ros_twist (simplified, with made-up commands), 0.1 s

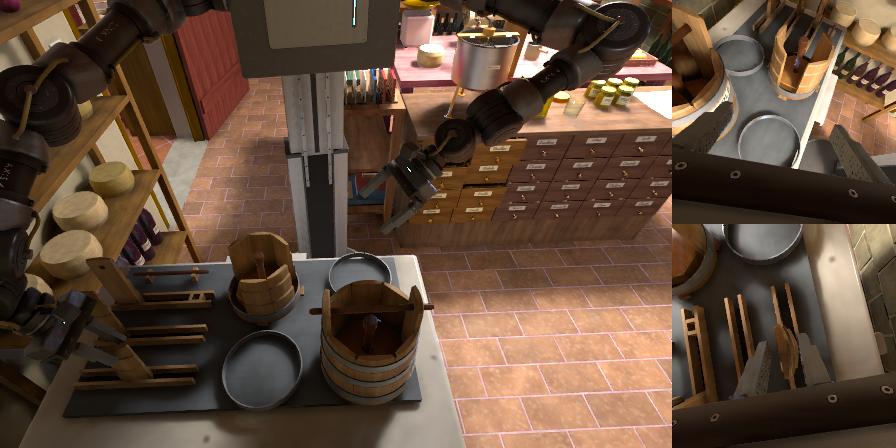R 591 -459 143, 6 49 -87, 99 -12 0, 31. L 416 75 255, 11 -76 -64, -99 -14 0, 110. Base. Camera 973 -92 774, -71 10 -70, 16 99 -1

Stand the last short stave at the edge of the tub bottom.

right_twist: {linear: {x: 0.000, y: 0.008, z: -0.005}, angular: {x: 0.00, y: 0.00, z: 0.00}}
right_gripper: {position: 0.031}
left_twist: {linear: {x: 0.000, y: 0.000, z: 0.000}, angular: {x: 0.00, y: 0.00, z: 0.00}}
left_gripper: {position: 0.110}
cmd_vel: {linear: {x: 0.000, y: 0.000}, angular: {z: 0.00}}
